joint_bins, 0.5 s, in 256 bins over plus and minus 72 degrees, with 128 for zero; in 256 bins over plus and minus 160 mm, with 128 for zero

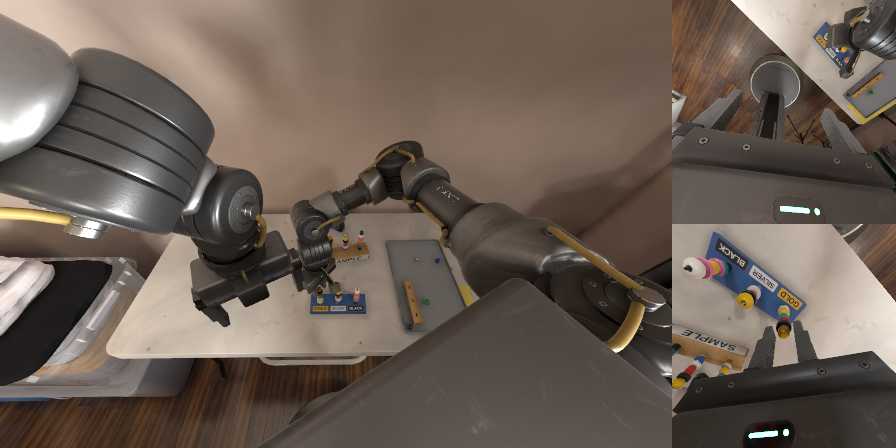R joints 80 21 -110 105 -70 -15 151, 442 -150 125, 0 0 -100, -37 93 0, 26. L joints 144 -6 -114 126 -35 27 -136, 317 -10 430, 0 0 -100, 0 -100 0, 110. Torso joints 824. Base. Camera 120 -38 780, 60 -32 -73, -47 -88 0

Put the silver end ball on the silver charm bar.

134 134 129 136 125 131 119 61 128 128 128 128 128 128 128 255 128 128 128 128
